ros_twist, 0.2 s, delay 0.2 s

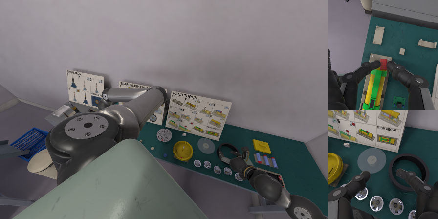R 535 -10 150, 50 58 -64, 75 -66 -1, 49, tips 0 -34 145, 23 103 129, 0 32 147, -23 100 131. L 123 718 109, -26 37 -89, 82 57 0, 10, tips 0 15 145, 23 -95 135, 0 -12 146, -23 -95 136. Base. Head 46 46. Camera 110 59 765, 48 50 -72, 72 -70 0

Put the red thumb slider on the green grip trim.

right_twist: {linear: {x: 0.000, y: -0.002, z: 0.000}, angular: {x: 0.00, y: 0.00, z: 0.00}}
right_gripper: {position: 0.049}
right_thumb: {thumb_x: 0.000, thumb_y: 0.000, thumb_z: 0.000}
right_index: {index_x: 0.000, index_y: 0.000, index_z: 0.000}
right_middle: {middle_x: 0.000, middle_y: 0.000, middle_z: 0.000}
right_ring: {ring_x: 0.000, ring_y: 0.000, ring_z: 0.000}
left_twist: {linear: {x: 0.071, y: -0.160, z: -0.041}, angular: {x: -0.02, y: 0.03, z: -0.34}}
left_gripper: {position: 0.007}
left_thumb: {thumb_x: 0.000, thumb_y: 0.000, thumb_z: 0.000}
left_index: {index_x: 0.000, index_y: 0.000, index_z: 0.000}
left_middle: {middle_x: 0.000, middle_y: 0.000, middle_z: 0.000}
left_ring: {ring_x: 0.000, ring_y: 0.000, ring_z: 0.000}
cmd_vel: {linear: {x: 0.000, y: 0.000}, angular: {z: 0.00}}
head: {pan: 0.00, tilt: 0.00}
